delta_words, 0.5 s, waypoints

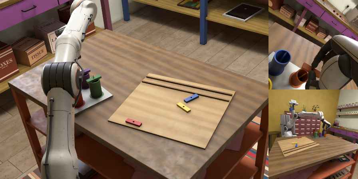R -345 786 1409, -4 100 5, -59 -7 81, 3, tips 25 48 156, 26 81 157, 9 64 89, -14 61 80, -31 59 73. Base. Camera 902, -6 57 82, 100 10 0

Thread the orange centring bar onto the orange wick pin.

R left 1 down 24 cw 1 close 3t501510495i502490495m500500500r500500500l501500500 B500500500
